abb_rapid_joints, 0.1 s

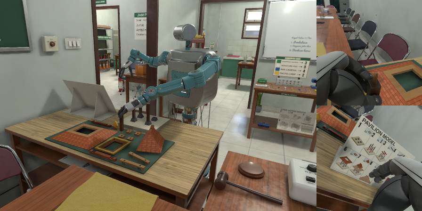R joints -53 60 78 133 80 -74 15, 326 -460 276, 0 0 -100, 100 0 0, 96, tips 15 -12 123, 21 106 124, 4 106 125. L joints 85 21 -100 59 48 -22 104, 721 71 162, 24 -66 -71, -94 -33 -1, 15, tips 15 -31 124, 22 -61 125, 4 -62 125. Torso joints 303. Base. Camera 1362 1096 592, -64 -71 -30, -74 67 2
T_ROB_R: MoveAbsJ [-52.8,60.5,78.2,133.5,80.0,-74.5,14.9], vmax, fine, tool0;
T_ROB_R: g_MoveTo 96.0;
T_ROB_R: Set_thumb [15.0,-12.0,123.1];
T_ROB_R: Set_index [21.2,105.6,124.3];
T_ROB_R: Set_middle [4.0,106.3,125.3];
T_ROB_L: MoveAbsJ [85.2,21.0,-99.6,59.4,48.5,-22.0,104.3], vmax, fine, tool0;
T_ROB_L: g_MoveTo 15.3;
T_ROB_L: Set_thumb [14.9,-31.0,124.0];
T_ROB_L: Set_index [21.5,-60.8,125.1];
T_ROB_L: Set_middle [3.8,-61.8,124.9];
Set_torso [302.9];
Set_base [0.0,0.0,0.0];

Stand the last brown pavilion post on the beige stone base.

T_ROB_R: MoveAbsJ [-52.9,60.5,78.1,133.5,79.9,-74.4,14.9], vmax, fine, tool0;
T_ROB_L: MoveAbsJ [84.4,23.4,-97.5,68.0,41.6,-25.8,109.1], vmax, fine, tool0;
T_ROB_L: g_MoveTo 0.4;
T_ROB_L: Set_thumb [15.4,-34.4,123.4];
T_ROB_L: Set_index [21.4,-58.8,124.5];
T_ROB_L: Set_middle [3.8,-60.7,124.7];
Set_base [-0.2,0.1,0.0];
